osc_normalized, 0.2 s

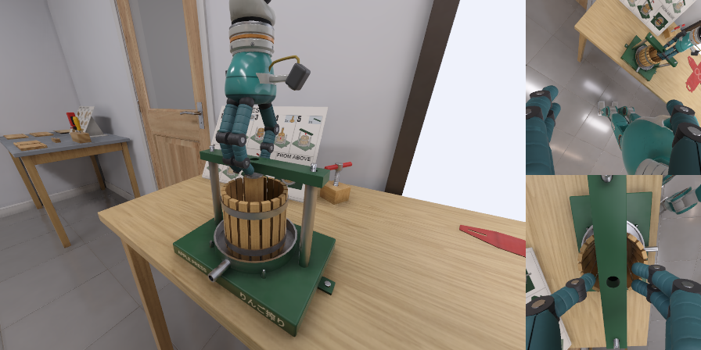R 495 43 190, 0 0 -100, -87 49 0, 43, tips 0 -31 145, 12 30 146, -12 30 146. L 251 413 485, 37 -30 -88, 3 -94 33, 126, tips 0 75 145, 12 -74 147, -12 -74 147. Base. Head 4 21. Camera 201 7 277, 93 7 -36, 8 -100 0

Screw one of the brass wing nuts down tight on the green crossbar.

[0.001, -0.012, 0.124, 0.000, 0.000, 0.000, 0.47, 0.000, 0.051, -0.006, 0.000, -0.038, -0.006, 0.000, -0.038, -0.006, 0.000, 0.000, 0.000, 0.000, 0.000, 0.000, -1.00, 0.000, 0.000, 0.000, 0.000, 0.000, 0.000, 0.000, 0.000, 0.000, 0.000, 0.000, 0.000, 0.000, 0.000]
